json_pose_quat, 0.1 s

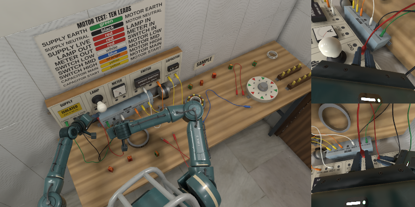R 529 -137 222, 56 -10 -82, 16 99 -1, 12. L 664 -93 201, 35 -75 -57, 12 63 -77, 12. Base. Camera -45 74 1288, 44 -35 -83, -63 -78 -1
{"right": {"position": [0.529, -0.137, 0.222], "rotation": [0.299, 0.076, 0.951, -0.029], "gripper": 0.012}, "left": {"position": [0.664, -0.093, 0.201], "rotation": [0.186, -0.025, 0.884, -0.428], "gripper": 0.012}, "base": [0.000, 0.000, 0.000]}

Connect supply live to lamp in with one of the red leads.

{"right": {"position": [0.529, -0.137, 0.214], "gripper": 0.000}, "left": {"position": [0.670, -0.105, 0.192], "rotation": [0.188, -0.025, 0.884, -0.427], "gripper": 0.000}}
